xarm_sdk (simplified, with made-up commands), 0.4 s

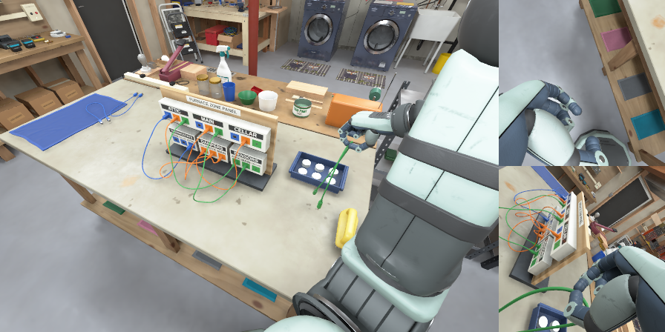R 279 -471 355, 23 2 -97, 97 8 23, 0, tips 15 31 91, 16 42 92, 5 38 52, -8 36 47. L 459 328 345, -20 -79 -57, -58 -37 72, 20, tips 14 -17 90, 14 -62 91, 5 -37 62, -8 -34 55. Base. Head -37 46. Camera 117 -49 681, 55 -42 -72, -61 -79 0
right.set_servo_cartesian([278.6, -470.5, 354.7, 166.7, 0.0, 94.9])
right.set_gripper_position(0)
right.move_thumb(14.8, 31.1, 90.7)
right.move_index(16.0, 42.4, 92.1)
right.move_middle(5.3, 38.2, 52.3)
right.move_ring(-8.3, 35.9, 46.9)
left.set_servo_cartesian([459.2, 327.5, 345.2, 128.5, -22.8, -31.5])
left.set_gripper_position(207)
left.move_thumb(13.6, -17.0, 90.3)
left.move_index(13.8, -61.7, 91.3)
left.move_middle(5.3, -36.7, 62.1)
left.move_ring(-8.1, -33.7, 55.3)
base.move(0.0, 0.0, 0.0)
head.move(-37.5, 45.9)

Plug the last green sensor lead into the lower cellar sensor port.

right.set_servo_cartesian([278.7, -470.4, 354.8, 166.6, 0.0, 94.8])
right.move_thumb(15.5, 38.5, 87.0)
right.move_index(17.9, 35.3, 87.4)
right.move_middle(5.3, 37.7, 52.5)
right.move_ring(-8.2, 35.9, 46.9)
left.set_servo_cartesian([459.1, 327.5, 345.3, 128.5, -22.8, -31.5])
left.set_gripper_position(209)
left.move_thumb(13.5, -17.1, 90.2)
left.move_index(13.3, -61.8, 91.1)
left.move_middle(5.4, -36.7, 61.5)
left.move_ring(-8.2, -33.7, 55.4)
head.move(-37.4, 45.9)
